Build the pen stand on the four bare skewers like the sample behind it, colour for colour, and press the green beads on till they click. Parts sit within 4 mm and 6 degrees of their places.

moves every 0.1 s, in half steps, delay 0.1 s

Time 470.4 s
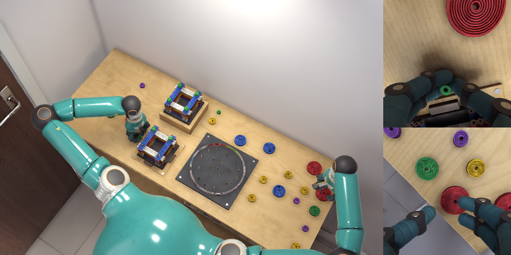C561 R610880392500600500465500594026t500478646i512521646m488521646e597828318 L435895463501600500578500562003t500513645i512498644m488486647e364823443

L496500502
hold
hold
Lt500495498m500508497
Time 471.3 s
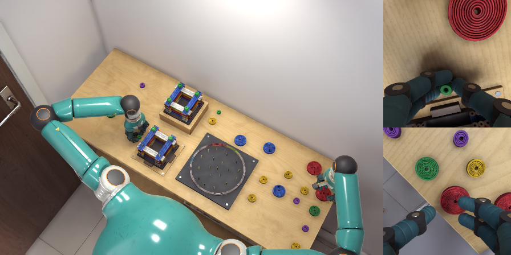C561 R610880392500600500465500594026t500478646i512521646m488521646e597828318 L434895464501600500578500562007t500515645i512496644m488484648e363823442

Lt500507500i500486502m500494499
Lt500505500i500486502m500496499
hold
Lt500501500i500494501
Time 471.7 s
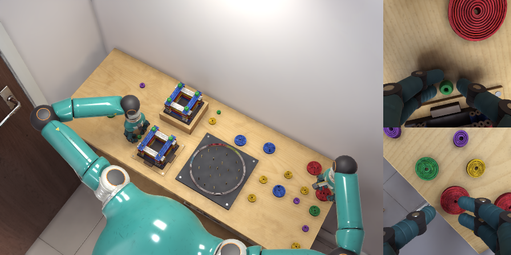C561 R610880392500600500465500594026t500478646i512521646m488521646e597828318 L434895463501600500578500562023t500521645i512482646m488479647e363823443

hold
L504500498
L507500496
L507502496i500499500
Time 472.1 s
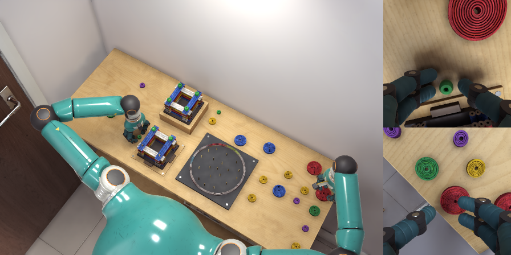C561 R610880392500600500465500594026t500478646i512521646m488521646e597828318 L434895463501600500578500562025t500522645i512480646m488479647e364823443

L508502498
L505502497
hold
L500500500
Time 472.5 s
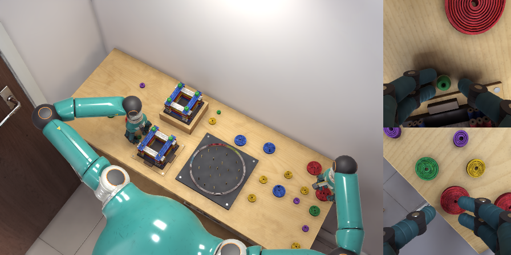C561 R610880392500600500465500594026t500478646i512521646m488521646e598828318 L436896463501600500578500562025t500522645i512479646m488479647e364824444

hold
Lt500496500i500504500m500504500
Li500505500m500505500
L499500503t500496500m500505500
Lt500496500i500505500m500505500
